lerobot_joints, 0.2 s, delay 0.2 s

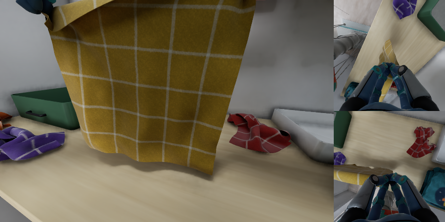R joints 125 56 -77 120 -74 81 48, 372 -81 1151, 41 11 -91, -63 -68 -37, 0, tips 0 -5 122, 6 0 124, 0 7 126, -7 0 127. L joints 138 75 -106 121 -57 77 124, 374 216 1126, 17 -5 -98, 49 87 5, 0, tips 0 5 125, 5 0 124, 0 -4 121, -9 0 124. Torso joints 404. Base. Head 4 20. Camera 170 7 1036, 94 7 -34, 7 -100 0
{"right_j1.pos": 125.2, "right_j2.pos": 56.0, "right_j3.pos": -76.8, "right_j4.pos": 120.0, "right_j5.pos": -74.0, "right_j6.pos": 80.8, "right_j7.pos": 48.2, "right_grip.pos": 0, "right_thumb_x.pos": 0.0, "right_thumb_y.pos": -4.9, "right_thumb_z.pos": 122.3, "right_index_x.pos": 5.5, "right_index_y.pos": 0.0, "right_index_z.pos": 123.5, "right_middle_x.pos": 0.0, "right_middle_y.pos": 7.3, "right_middle_z.pos": 126.5, "right_ring_x.pos": -6.5, "right_ring_y.pos": 0.0, "right_ring_z.pos": 127.4, "left_j1.pos": 138.0, "left_j2.pos": 75.2, "left_j3.pos": -105.7, "left_j4.pos": 120.5, "left_j5.pos": -57.4, "left_j6.pos": 76.6, "left_j7.pos": 124.0, "left_grip.pos": 0, "left_thumb_x.pos": 0.0, "left_thumb_y.pos": 4.9, "left_thumb_z.pos": 124.6, "left_index_x.pos": 4.6, "left_index_y.pos": 0.0, "left_index_z.pos": 124.5, "left_middle_x.pos": 0.0, "left_middle_y.pos": -4.4, "left_middle_z.pos": 121.3, "left_ring_x.pos": -8.5, "left_ring_y.pos": 0.0, "left_ring_z.pos": 123.9, "t1.pos": 403.6, "forward.pos": 0.0, "left.pos": 0.0, "turn_left.pos": 0.0, "pan.pos": 4.0, "tilt.pos": 20.1}

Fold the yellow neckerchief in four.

{"right_j1.pos": 125.2, "right_j2.pos": 56.0, "right_j3.pos": -76.7, "right_j4.pos": 120.0, "right_j5.pos": -74.0, "right_j6.pos": 80.9, "right_j7.pos": 48.1, "right_grip.pos": 0, "right_thumb_x.pos": 0.0, "right_thumb_y.pos": 6.8, "right_thumb_z.pos": 114.8, "right_index_x.pos": -15.6, "right_index_y.pos": 0.0, "right_index_z.pos": 108.7, "right_middle_x.pos": 0.0, "right_middle_y.pos": -19.5, "right_middle_z.pos": 108.1, "right_ring_x.pos": 22.2, "right_ring_y.pos": 0.0, "right_ring_z.pos": 108.9, "left_j1.pos": 138.0, "left_j2.pos": 75.3, "left_j3.pos": -105.7, "left_j4.pos": 120.5, "left_j5.pos": -57.4, "left_j6.pos": 76.6, "left_j7.pos": 124.1, "left_grip.pos": 0, "left_thumb_x.pos": 0.0, "left_thumb_y.pos": -26.7, "left_thumb_z.pos": 98.2, "left_index_x.pos": -33.3, "left_index_y.pos": 0.0, "left_index_z.pos": 85.3, "left_middle_x.pos": 0.0, "left_middle_y.pos": 27.5, "left_middle_z.pos": 91.4, "left_ring_x.pos": 29.8, "left_ring_y.pos": 0.0, "left_ring_z.pos": 87.0, "t1.pos": 403.6, "forward.pos": 0.0, "left.pos": 0.0, "turn_left.pos": 0.0, "pan.pos": 4.0, "tilt.pos": 20.1}
